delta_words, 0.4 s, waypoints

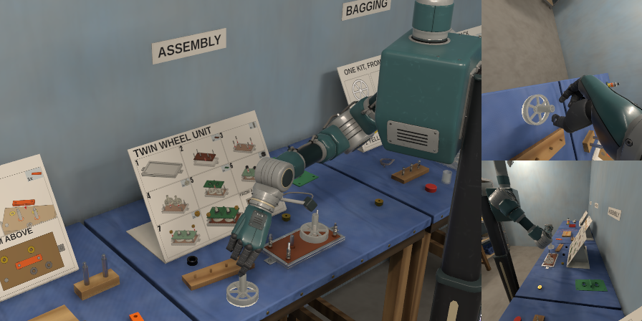R 15 890 1242, -34 94 6, -17 0 -98, 16, tips 15 25 125, 15 69 126, 6 43 74, -10 40 66, -21 39 59. Base. Camera 980, 0 45 89, 100 -1 0

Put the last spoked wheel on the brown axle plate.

R down 28 tipaway 0 close 1t500500500i500500500m500500500r500500500l500500500 B500500500
